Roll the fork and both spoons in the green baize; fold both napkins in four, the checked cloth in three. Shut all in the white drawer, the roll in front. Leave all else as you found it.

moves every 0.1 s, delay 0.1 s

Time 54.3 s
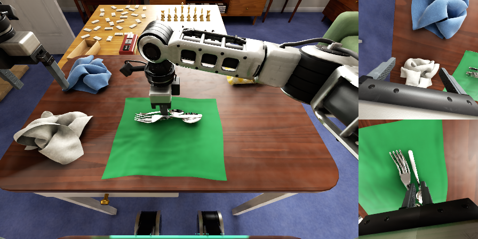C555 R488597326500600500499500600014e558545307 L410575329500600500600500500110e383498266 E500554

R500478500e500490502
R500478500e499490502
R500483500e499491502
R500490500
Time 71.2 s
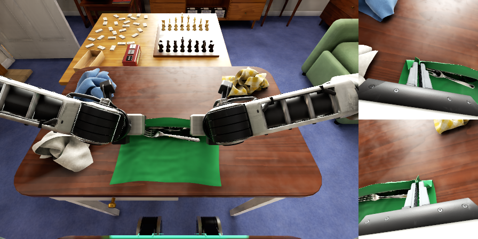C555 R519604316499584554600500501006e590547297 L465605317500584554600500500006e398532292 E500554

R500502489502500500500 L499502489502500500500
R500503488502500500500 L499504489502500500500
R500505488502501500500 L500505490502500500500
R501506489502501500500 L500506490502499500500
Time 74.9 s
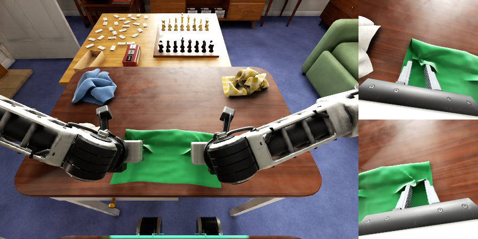C555 R520608300500590543600500500032e590551296 L464608301500590543600500501032e397534292 E500554

R501483499485496499500 L499483499485504500500
R500486503488492499500 L500486503488508501500
R499490506491489500500 L501490505491512501500e497483497
R499493509494486500500 L502493507494515500500
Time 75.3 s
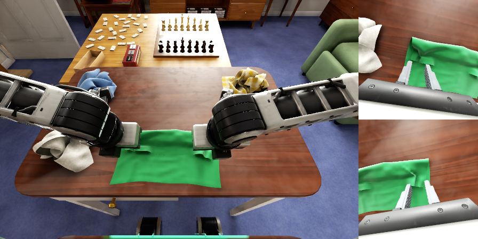C554 R520602300499597525600499507032e592546296 L464602301501597525600500494032e394528290 E500554

R498494510495483500500 L502494509495516500500
R498495511495483500500 L501495510496517500500
R498495511496483500500 L501495510496517499500
R498495510496482500500 L501495510496517500500
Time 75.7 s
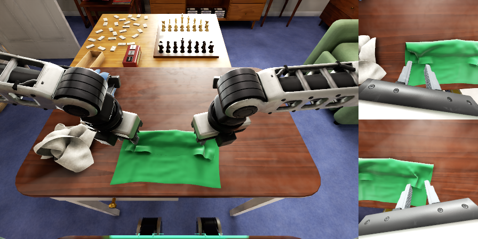C555 R519600304494599516595501530032e595542295 L465600305506599516596499471032e393524288 E500554

R498495510496482500500 L502495510496517500500
R499495510496483500500 L502495510496518500500
R499495510495483500500 L501495510495518500500
R499495510495483500500 L501495510495517500500
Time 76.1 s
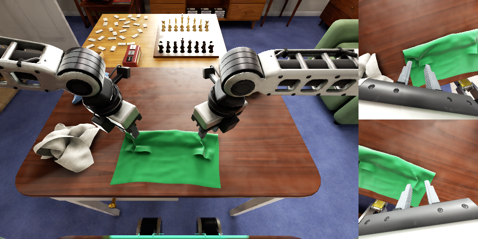C555 R519598309491599508584504554032e595540296 L465598309510599508585496447032e393522288 E500554

R499495510496483500500 L501495510496517500500
R499495510496483500500 L501495509496518500500
R499495510496483500500 L501495509496518500500e507495505
R499495510496483500500e494494505 L501495510496517500500
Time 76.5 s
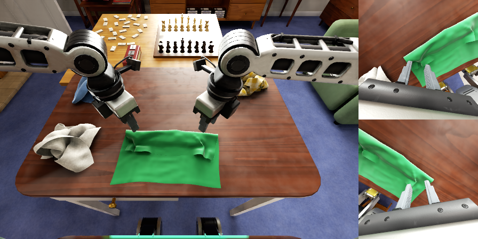C554 R518596313490599498568508573032e594538297 L466596313511599498568491427032e395521290 E500554

R499494510496482500500 L500494510496517500500
R499494510496482500500 L500494510496517500500
R499495510495483500500 L500495510496517500500
R500495510495483500500 L501495510496517500500
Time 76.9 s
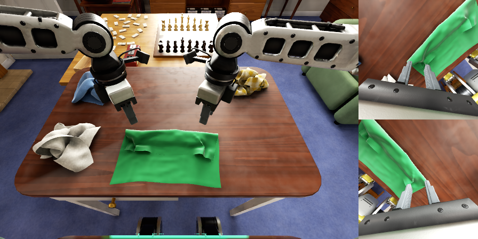C554 R518593317491599489546513588032e590536299 L466593317509599489547486413032e399520292 E500554

R500495510496483500500 L500495510496517500500
R499495510496483500500 L500495509496517500500
R500494510496483500500 L500495509496517500500
R500495510496484500500 L500495510496516500500
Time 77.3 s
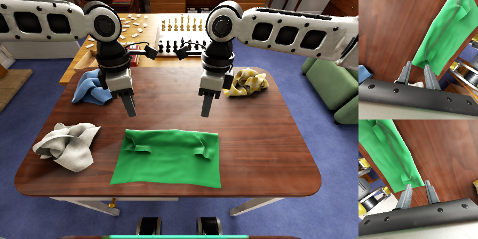C554 R517590322495598480523520595032e585535302 L466590322505598481524480405032e403520296 E500554

R500496509497486500500 L500496508496515500500
R500497506498490500500 L500497506497511500500
R500498504499493500500 L500498504499506500500
R500499502 L500499502500503500500
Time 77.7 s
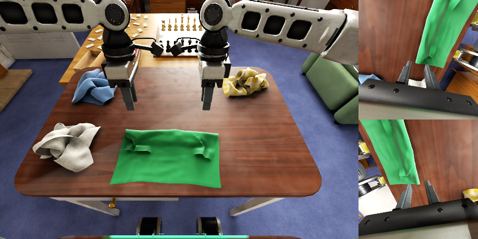C555 R517588326500597475501525597032e580534304 L466588325501597474502474403032e408521299 E500554

hold
hold
R498504497501500500534 L502504497501500500534
R496508493503500500500 L504508494503500500500e499497499
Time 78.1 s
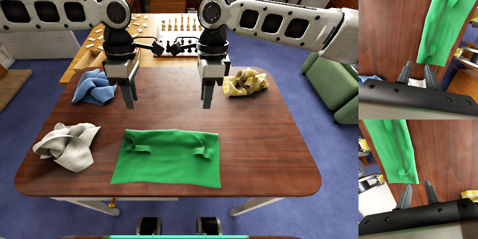C555 R517588326500597475500525597032e580535304 L466588326500597475500475403034e408521299 E500554

R493515487505500500500 L507515489506499500500e498500499
R490521482507500500500 L510521485508499500500e497504499
R487526479509500500500 L512525481509500500500
R487527479510500500500 L513527481509500500500
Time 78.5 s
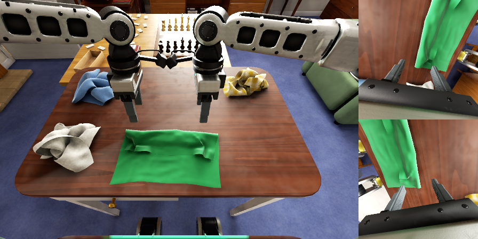C554 R514596320501599484499516599066e581538303 L470596320500599484501484401066e407523299 E500554

R489527482508500500500 L511527484508500500500
R492527485506500500500 L508527487506500500500
R495525490e499509499 L505524492
R498521494501500501500 L502522495501500500500
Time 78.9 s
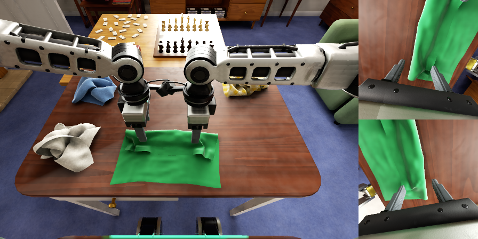C555 R510608312501600495500505600066e579543303 L474608314500600494501494400066e409528300 E500554

R500517498 L500517498
R501513499 L500513499
R500508500 L500508499
L499504500
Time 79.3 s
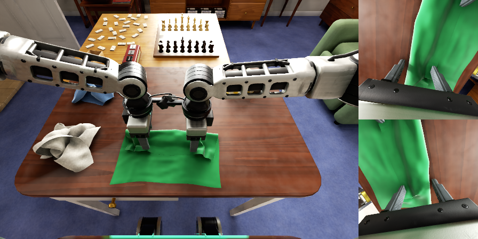C555 R509614311500600495500505600066e579546302 L474614313500600495501495400066e410530300 E500554

R500501500
hold
hold
hold
R500500500501500500494 L500500500501500500494
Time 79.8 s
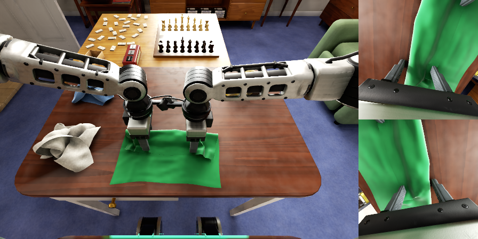C555 R509615311500600495500505600066e579546302 L474615313500600495501495400066e410531300 E500554

hold
R500500500501500500500 L500500500502500500494e502496501
R500500500502500500500 L501500500502500500500
R500500500503500500500 L501500500502500500494
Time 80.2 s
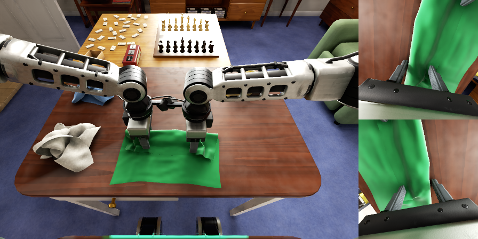C554 R509615311500600496499504600066e579546302 L474615313500600497501497400054e410530300 E500554

R500500500503500500500 L500500500502500500500
R500500500502500500494 L499500500502500500494
hold
R500500500500500500494 L500500500501500500494
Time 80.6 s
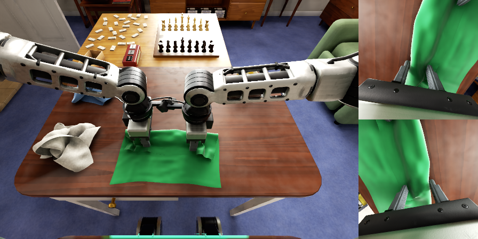C555 R509615311500600500500500600054e580546302 L474615313500600500501500400042e410530300 E500554

hold
R500500500500500500494 L500500500500500500494
hold
R500500501501500499494 L500500500500500500494
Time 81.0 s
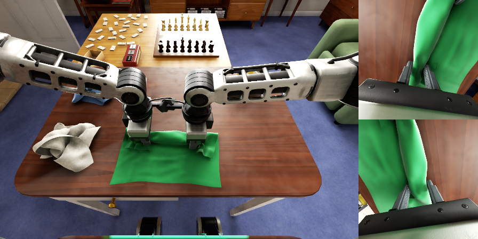C554 R509615311500600500499500600042e580546302 L474615313500600500501500400030e410530300 E500554

R500500500
R500500500500500500494 L500500500500500500494
hold
R500501501500500500494 L500500500500500500494
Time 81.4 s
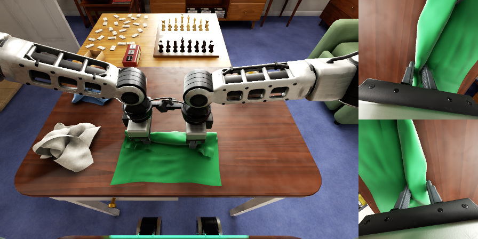C554 R509615311500600500500500600038e579546302 L474615313500600500501500400019e410529300 E500554

R500501500
L500501500500500500495
hold
L500501500500500500496
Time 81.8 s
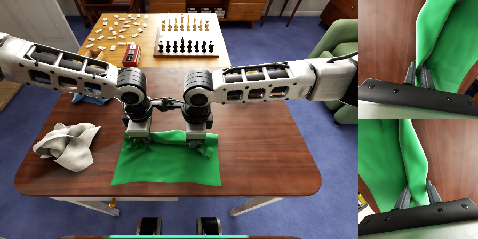C554 R509615311500600500500500600037e579546302 L474615313500600500501500400013e410529300 E500554

hold
L500501500500500500496
L500501500500501500504
hold
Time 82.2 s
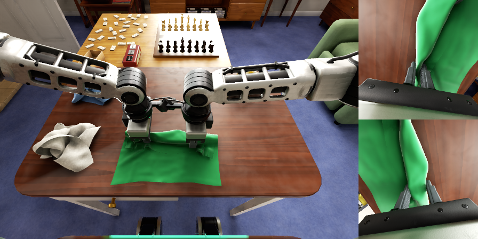C554 R509614311500600500500500600037e579546302 L474615313500600501501501400013e410529300 E500554

hold
hold
R500501501502500500500 L500500501502500500500
R500500502504500500500 L500500502504500500500
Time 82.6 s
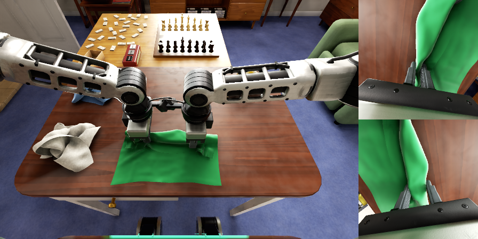C554 R509614311500600501500499600037e579546302 L474615313500600501501501400013e410529300 E500554

R500499505508500500500 L500499503507500500500
R500498506511500500500 L500498504511500500504
R500497507513500500500 L500497505513500500504
R501496508515500500500 L499496506514500500504
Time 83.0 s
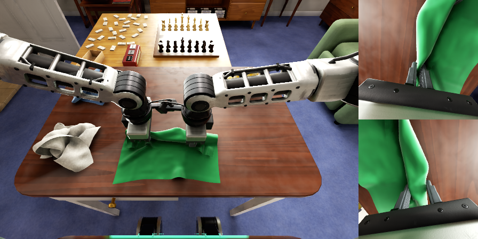C555 R509614313500599513500487599037e580545302 L474614314500599514501514401007e409529300 E500554

R501496508515500500504 L499496507515501500504
R500496508515500500500 L500496507515501500500
R500496507515499500500 L500496507516500501500
R500496506515499500500 L500496507516500501504
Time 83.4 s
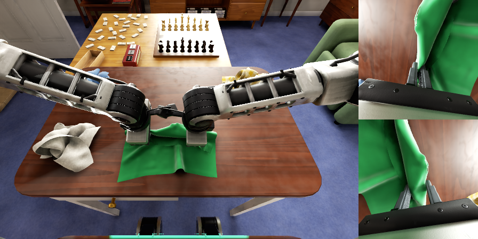C555 R509612316500594533500467594037e580545302 L474612317500595532501532405006e409529300 E500554

R500496507514500500500e495499502 L500496507515500500500e505503502
R500496507514500500500 L500496508515500500500
R500495508515499500500 L500495508515500500500
R500495507515499500500 L500495508515500500500
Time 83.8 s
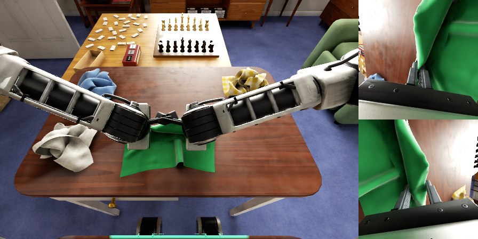C555 R509610320500583556500444583034e577545303 L474610320499583555501555417006e411532301 E500554

R499495508515500500504 L500495509516500500500
R499496508514500500500 L500497507516501501500
R500500499499500500500 L500501499497500500500
R500502496493500500494
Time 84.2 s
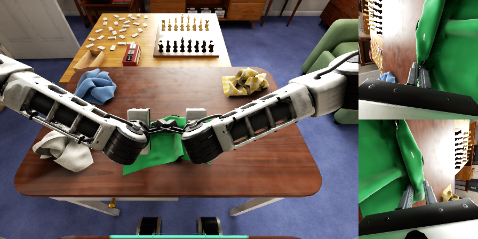C555 R509608323500571571499429571026e575547303 L474608324499570571500571430006e413535302 E500554

hold
R500500500499500500494 L500501499
hold
R500500500500500500495
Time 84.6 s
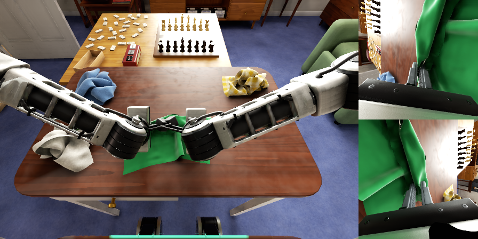C555 R509609322500575566500434575014e576547303 L474608323499574567501567426006e412534301 E500554

hold
R500500500500500500497
hold
hold
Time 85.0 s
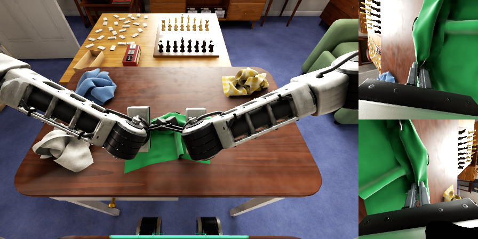C555 R509609322499576566499434576006e576547303 L474608323499574567501567426006e412534301 E500554

hold
R501500501501501501497
R501500501501501501504
R501500501500501500504
